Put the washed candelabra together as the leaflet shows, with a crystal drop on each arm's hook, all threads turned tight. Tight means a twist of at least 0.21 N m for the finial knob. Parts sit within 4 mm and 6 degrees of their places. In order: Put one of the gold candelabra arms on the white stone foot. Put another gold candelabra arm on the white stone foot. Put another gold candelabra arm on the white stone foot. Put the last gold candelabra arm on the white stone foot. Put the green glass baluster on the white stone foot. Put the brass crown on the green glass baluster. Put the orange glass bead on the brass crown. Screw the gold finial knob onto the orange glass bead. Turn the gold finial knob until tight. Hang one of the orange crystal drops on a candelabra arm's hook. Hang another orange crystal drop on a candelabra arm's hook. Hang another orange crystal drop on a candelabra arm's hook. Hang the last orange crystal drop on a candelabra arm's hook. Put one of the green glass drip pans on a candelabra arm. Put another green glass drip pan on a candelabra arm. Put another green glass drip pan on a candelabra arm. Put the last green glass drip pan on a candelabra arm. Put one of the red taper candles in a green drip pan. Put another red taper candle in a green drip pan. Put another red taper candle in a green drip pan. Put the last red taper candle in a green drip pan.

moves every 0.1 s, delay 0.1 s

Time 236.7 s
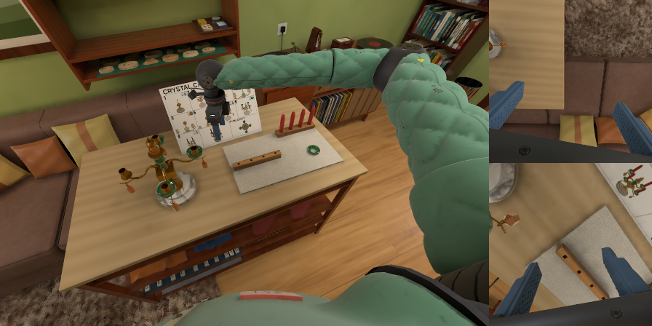C551 R475625393500600498511502599075e584555370 L320536322500600500401500484110e301503193 E491550

R553515507
R554516506
R553516506501500500500
R554516507e569504459
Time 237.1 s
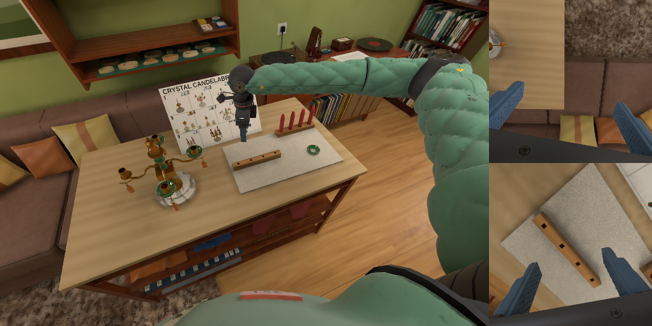C551 R498631396500600498511502599075e605557361 L319535322500600500401500484110e301503193 E491550

R553517506e565503458
R553517506e561505457
R554518506e559507455
R553517507500499500500e556506454
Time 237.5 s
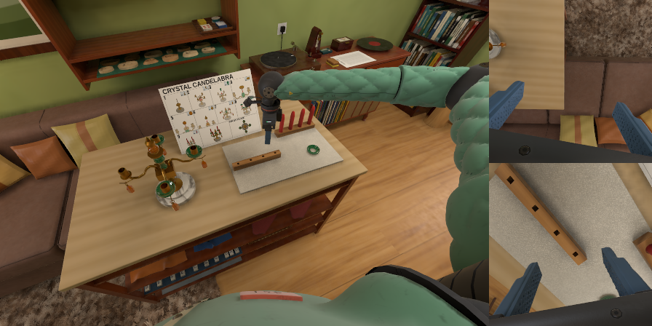C551 R521637399500600499511501599075e623558351 L319535322500600500401500484110e300503193 E491550

R552518506e551505455
R552518506
R552518506
R552519506
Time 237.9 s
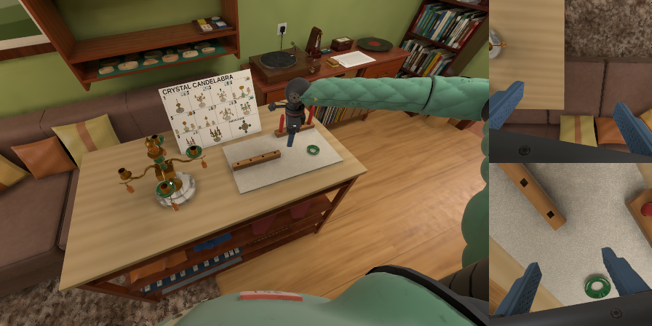C551 R544645402500600499510501599075e638559338 L319536322500600500401500484110e300504193 E491550

R550519505
R548519506501500499500
R541518505e526502468
R531517503
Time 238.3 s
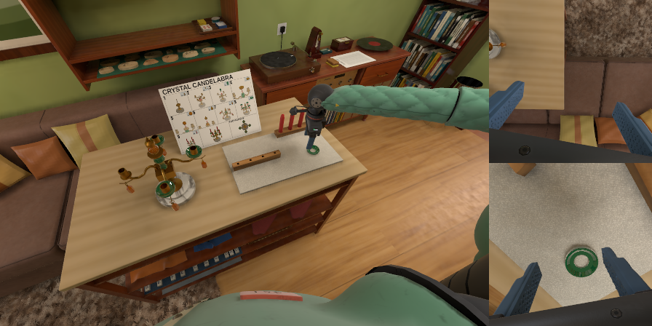C551 R565653405500600500510500599075e648561327 L319536322500600500401500484110e300504193 E491550

R520513502
R508508500
hold
R497501499
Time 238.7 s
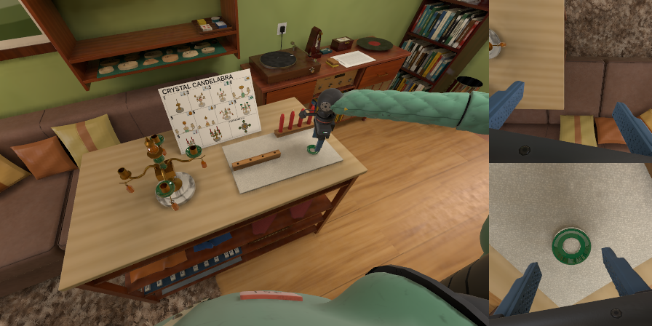C551 R573657406501600500510500599075e652560322 L318535322500600500401500484110e300504194 E491550

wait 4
R497500499
hold
hold
hold
R497508499499499501500
R497517500
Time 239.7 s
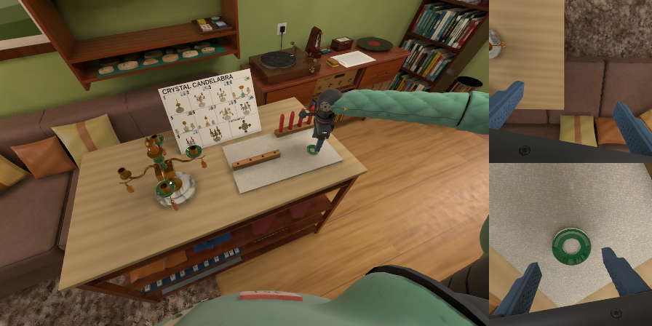C551 R573657406501600500510500599075e652561322 L319535322500600500401500484110e300504194 E491550

R497523500
R497523500
R497520499
R498514498
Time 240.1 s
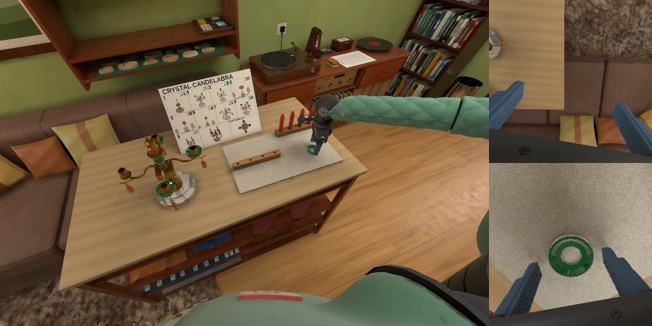C551 R573665406500600500509500600075e650563324 L319535322500600500401500484110e300504194 E491550

hold
hold
hold
R497501499500500500460
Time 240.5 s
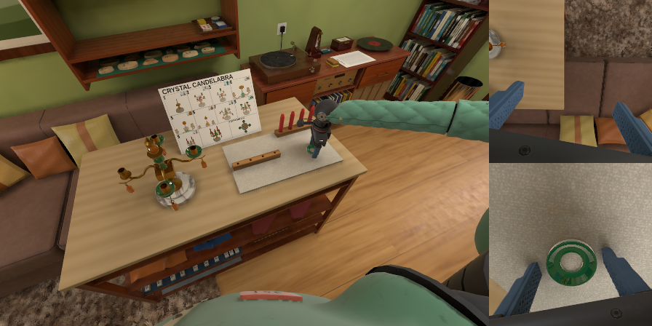C551 R573668406500600500509500600075e650565324 L319535322500600500401500484110e300504193 E491550

R497501499500500500460
R498501499500500500460
R498501499500500500460
R498501499500500500490
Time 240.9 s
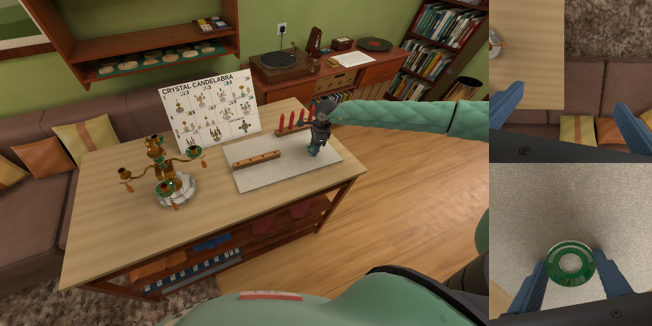C551 R573668406500600500509500600055e650565324 L319535322500600500401500484110e300504194 E491550

R498501499499499499490
R498501499499499499490
hold
hold
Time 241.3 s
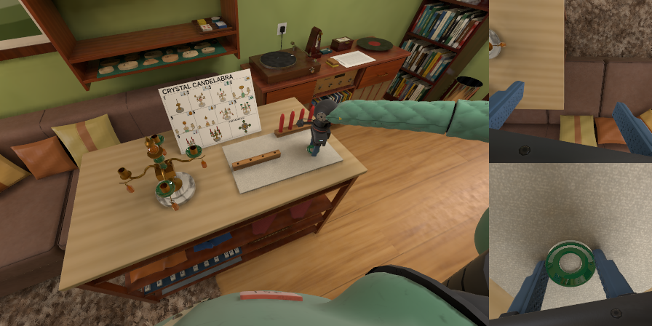C551 R573668406500600500509500600055e650565324 L319535322500600500401500484110e300504194 E491550

hold
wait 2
R498493499
R496486498
R487484494
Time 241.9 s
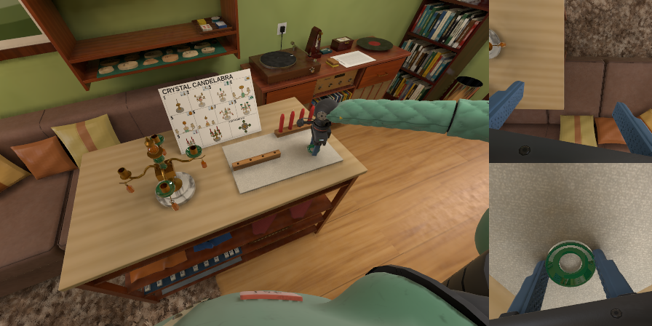C551 R573666406500600500509500600055e650564324 L319535322500600500401500484110e300504193 E491550

R476486489e504498495
R463484484e501498499
R454482480e500500500
R450481475499499500500e499501501
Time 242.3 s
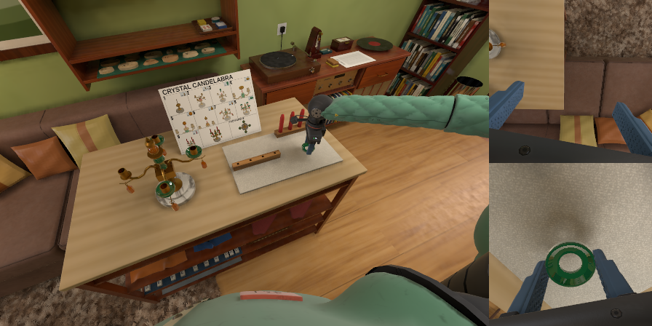C551 R563660402500600500509500600055e648562326 L318536322500600500401500484110e300504194 E491550

R449480474499498500500e499501501
R449480473500498500500e499501501
R449480472500498500500e498499502
R450480472499498500500e497498503
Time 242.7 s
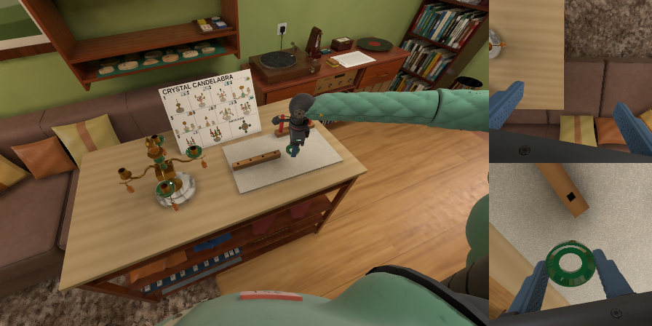C551 R542651391501600501507499600055e642562333 L319536322500600500401500484110e300504193 E491550

R451481472499498500500e498499502
R451481471500498500500e499500501
R452480471500497500500e498500501
R453481471e496500502
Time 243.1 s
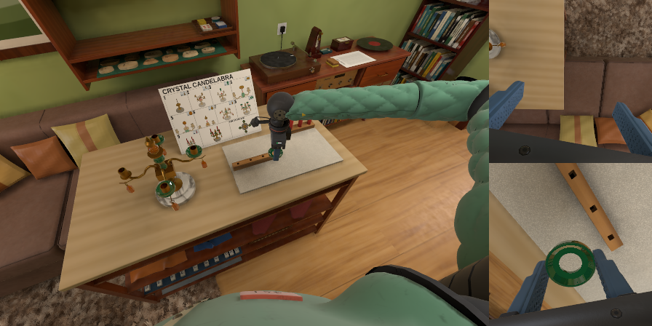C551 R522642379501600501504499600055e632561343 L319535322500600500401500484110e300504193 E491550

R452482471499498499500e495498504
R452482471499498499500e495498504
R452481471500498500500e495498503
R452481471500498500500e496497503
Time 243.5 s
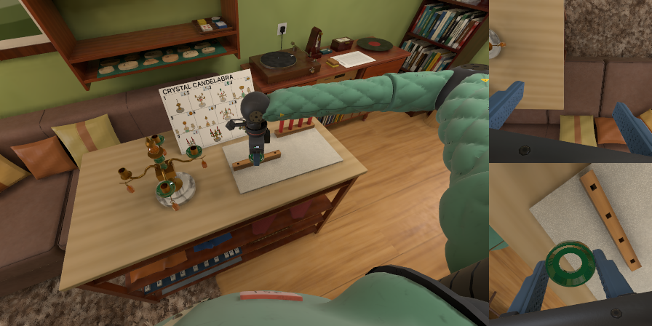C551 R503634367502600501501499600055e618560354 L319536322500600500401500484110e300503193 E491550

R451480471500498500500e494497504
R452481472499498500500e491496504
R451482471499498500500
R450482473500498500500
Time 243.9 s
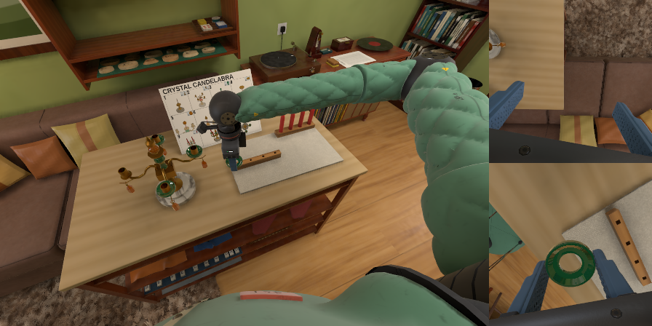C551 R484625355502600501498499600055e599558364 L319535322500600500401500484110e301503193 E491550

R449483474500498500500
R450484475500498499500
R450484476500498499500e488492504
R447484478500498500500
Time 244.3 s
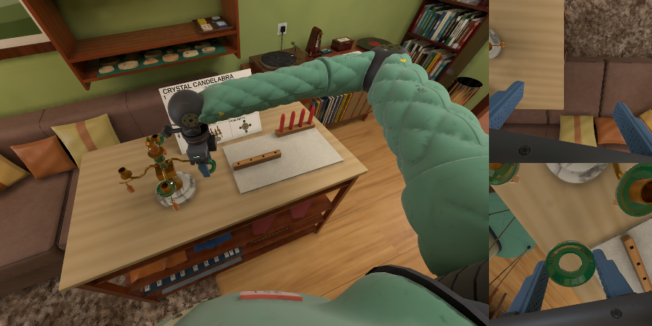C551 R463618344503600501495499600055e575556372 L319535322500600500401500484110e301503193 E491550

R447486481500498500500
R446488484500497500500
R445489487
R447491492500498500500
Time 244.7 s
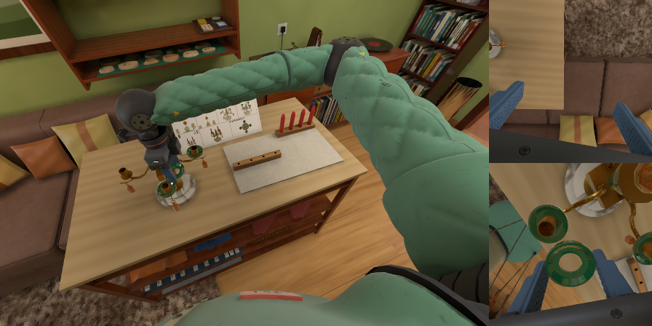C551 R441612336503600501491499600055e549553376 L320536322500600500401500484110e301503193 E491550

R449494496
R450497501500498500500
R450499505
R452502510500498500500
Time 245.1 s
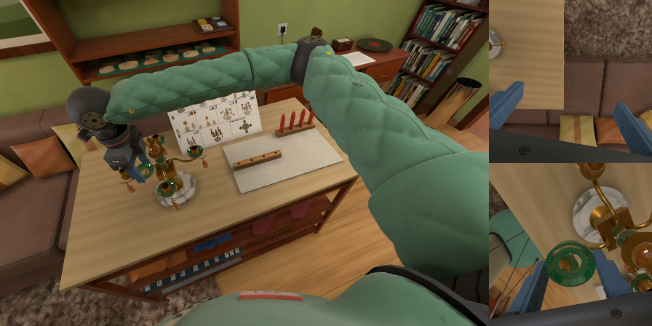C551 R421609335504600501489499599055e528552374 L320535322500600500401500484110e302503193 E491550

R455505513
R458510517
R461513519500499501500
R472515517
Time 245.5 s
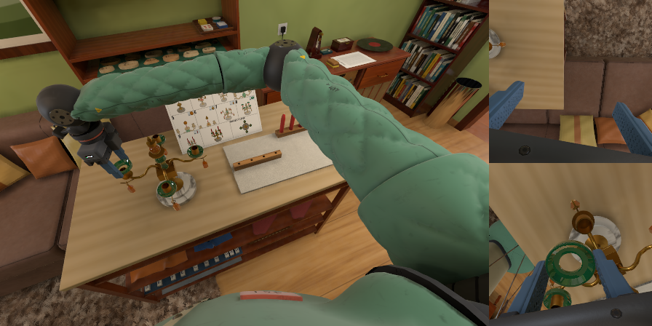C551 R401612342504600501487500599055e509554370 L320535322500600500401500484110e302503193 E491550

R482514512501499500500
R491510507
hold
hold
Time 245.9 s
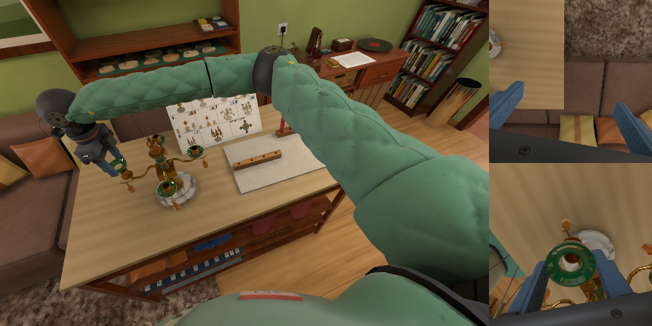C551 R396616345504600501486499599055e506556369 L321535322500600500401500484110e302503193 E491550

hold
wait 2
R499502500
hold
R500502501
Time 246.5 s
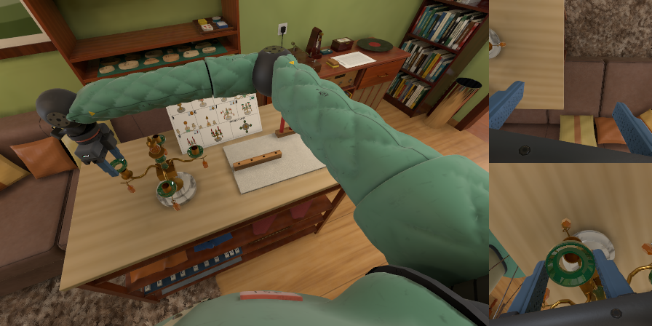C551 R396616345504600502486499599055e506556369 L320536322500600500401500484110e302503193 E491550

hold
R499502500
hold
R498505500
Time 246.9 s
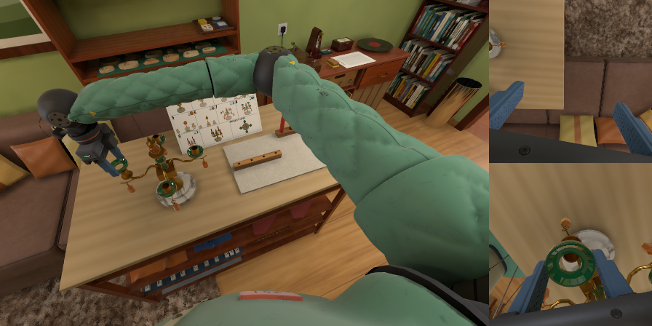C551 R396616346504600502486499599055e506556369 L320535322500600500401500484110e302503193 E491550

R499512501
R499515501500500501500
R499513501
R499510501
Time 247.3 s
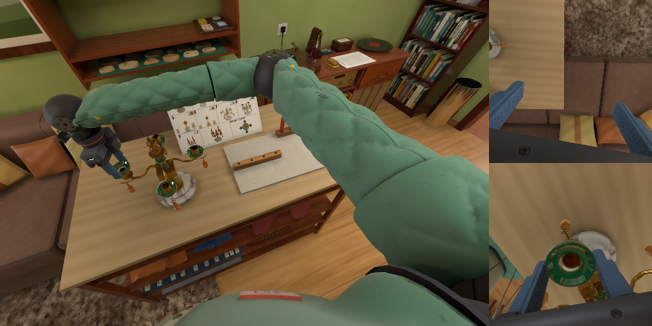C551 R397620346503600501486499599055e507559369 L320535322500600500401500484110e302503193 E491550

R499509500
R499507500
hold
hold
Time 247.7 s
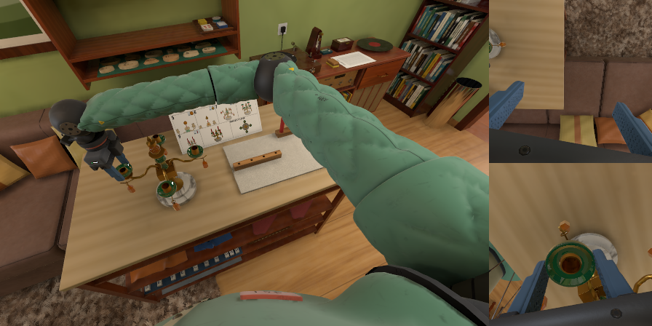C551 R397623346503600502486499599055e507560369 L320535322500600500401500484110e302503193 E491550

hold
R499507500
R499511500
R499513500
R499511500500500500517
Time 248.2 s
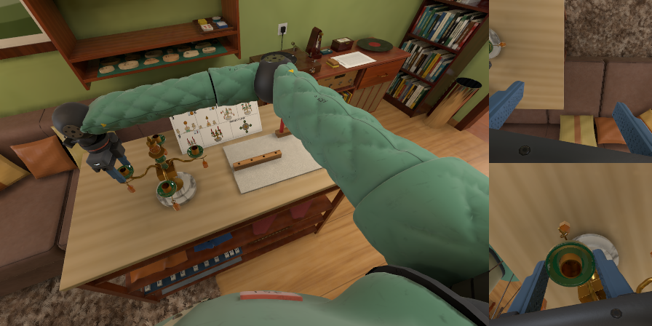C551 R397626346503600501486499599055e507562369 L320535322500600500401500484110e302503193 E491550

R499508500
hold
hold
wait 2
R498490500
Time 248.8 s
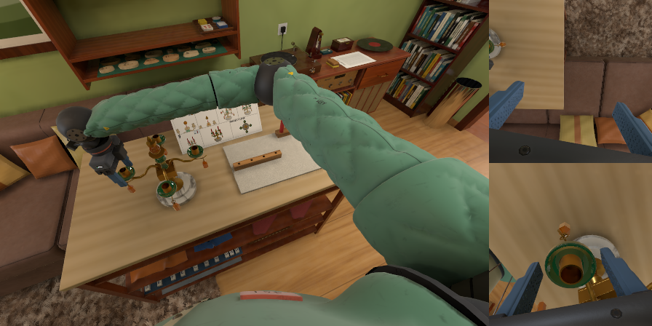C551 R397627346503600502486499599072e508563369 L320535322500600500401500484110e302503193 E491550

R498480501
R499478505
R502482511500500499468
R506482525
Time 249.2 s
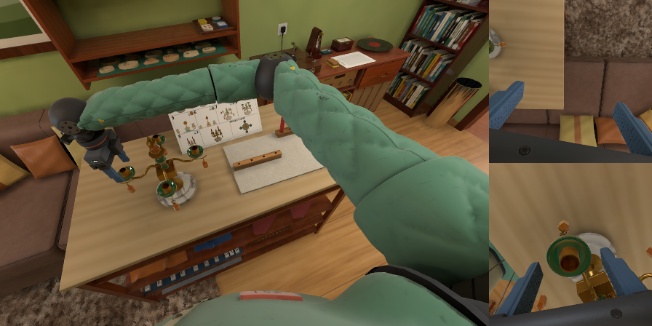C551 R397620347503600502486499599072e508558370 L320535322500600500401500484110e302503193 E491550

R511482538
R516485546499499500500
R520486549
R523489548500498500500
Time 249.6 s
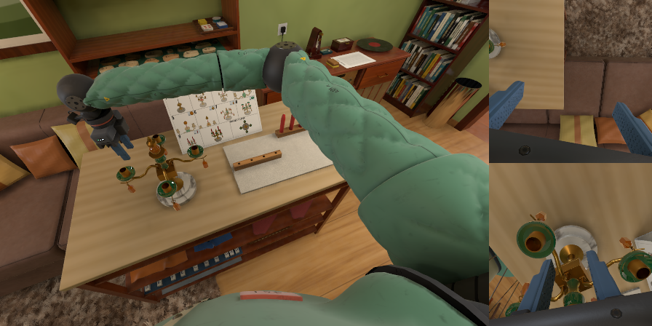C551 R402613361504600501485499599040e514554372 L320536322500600500401500484110e302503193 E491550

R525491545
R528495540500498500500
R531497537
R534500534500498500500
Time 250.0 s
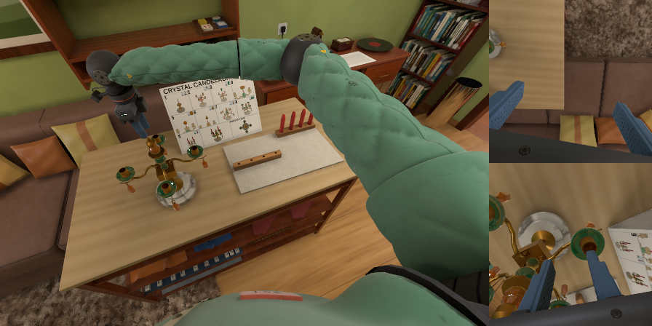C551 R414609381503600501482500598040e530551374 L320535322500600500401500484110e302503193 E491550

R539502532500498500500
R544504530500498500500
R547506528500498500500
R551508525500498500500
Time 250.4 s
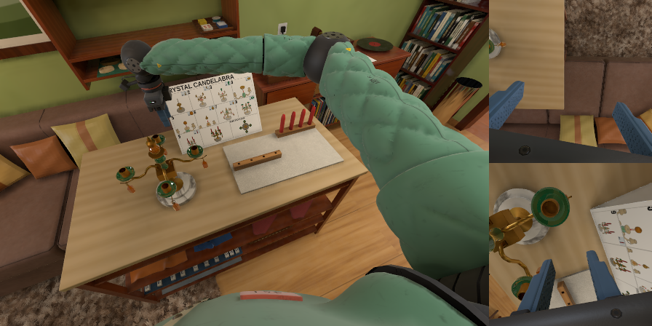C551 R429609393503600501480500598040e542551375 L320535322500600500401500484110e302503193 E491550

R552510522e584505493
R552511520500498500500e583504490
R552511519
R552511518499498500500
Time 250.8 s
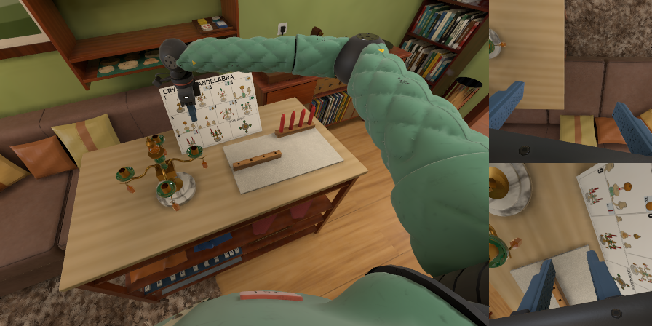C551 R451612403502600501477499597040e562551374 L320535322500600500401500484110e301503193 E491550

R552512517499498500500
R554513517499498500500
R552512516500498500500
R553512517500498500500
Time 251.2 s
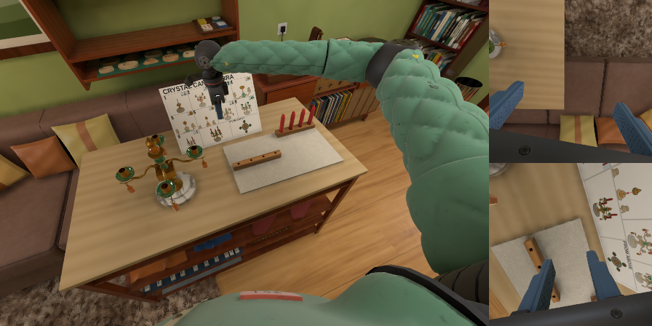C551 R476618411501600500474500597040e587554369 L320535322500600500401500484110e301503193 E491550

R553512517500498500500e568505473
R553513518499498500500
R552512518500498500500
R552513518500498500500
